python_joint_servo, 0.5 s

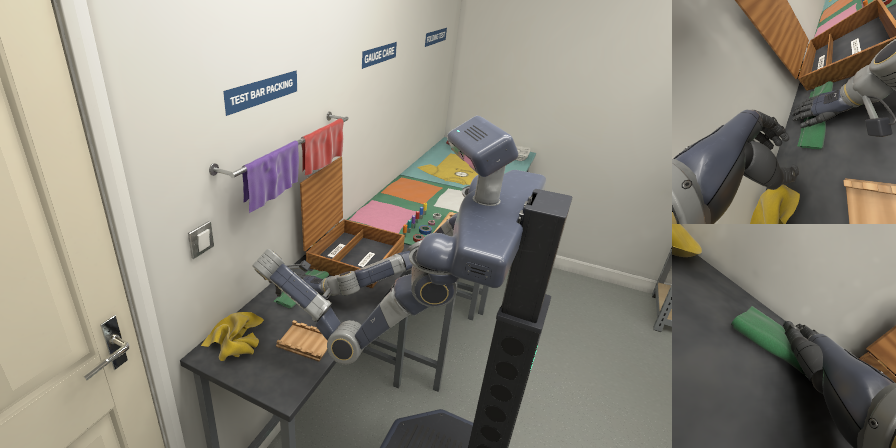R joints 8 39 -73 64 -24 -54 82, 618 3 757, 40 0 -92, 92 -4 40, 30, tips 55 104 74, 27 143 97, 4 153 102, -17 144 98, -40 123 85. L joints 22 46 -19 75 53 -88 -46, 593 159 931, 9 -15 -98, -56 81 -18, 40, tips 15 -20 124, 21 -74 125, 4 -74 125, -13 -75 121, -28 -77 110. Torso joints 557. Base. Camera -173 1129 1831, 44 -76 -48, -86 -50 1
right.servo_j([0.137, 0.673, -1.266, 1.115, -0.416, -0.935, 1.430])
right.gripper.move(0.030)
right.move_thumb(0.055, 0.104, 0.074)
right.move_index(0.027, 0.143, 0.097)
right.move_middle(0.004, 0.153, 0.102)
right.move_ring(-0.017, 0.144, 0.098)
right.move_little(-0.040, 0.123, 0.085)
left.servo_j([0.378, 0.804, -0.327, 1.307, 0.925, -1.538, -0.811])
left.gripper.move(0.040)
left.move_thumb(0.015, -0.020, 0.124)
left.move_index(0.021, -0.074, 0.125)
left.move_middle(0.004, -0.074, 0.125)
left.move_ring(-0.013, -0.075, 0.121)
left.move_little(-0.028, -0.077, 0.110)
torso.move(0.557)
base.move(0.000, 0.000, 0.000)

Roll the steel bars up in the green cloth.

right.servo_j([0.075, 0.725, -1.235, 1.003, -0.372, -0.892, 1.426])
right.gripper.move(0.033)
right.move_thumb(0.056, 0.100, 0.078)
right.move_little(-0.039, 0.123, 0.085)
left.servo_j([0.377, 0.806, -0.327, 1.303, 0.926, -1.538, -0.812])
left.move_thumb(0.015, -0.019, 0.124)
left.move_middle(0.004, -0.075, 0.125)
left.move_ring(-0.013, -0.076, 0.121)
